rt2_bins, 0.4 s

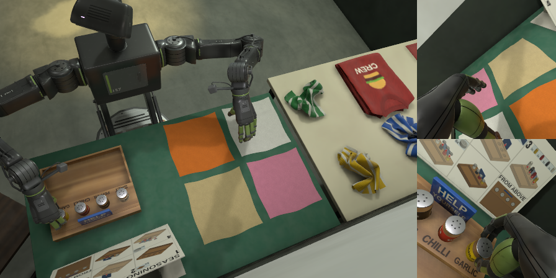R 496 -365 85, -1 -1 -100, 100 9 -1, 36, tips 15 20 124, 24 72 125, 7 71 125, -10 43 56, -22 42 51. L 430 329 206, 0 0 -100, -100 0 0, 96, tips 15 12 123, 21 -106 124, 4 -106 125, -13 -107 122, -28 -104 102. Base. Camera 862 -83 1216, -37 26 -89, 37 92 11

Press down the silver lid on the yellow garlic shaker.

0 128 128 128 128 128 128 129 128 126 128 128 132 128 128 132 128 128 127 131 128 127 131 128 128 128 128 128 128 0 128 128 128 128 128 128 128 128 128 128 128 128 128 128 128 128 128 128
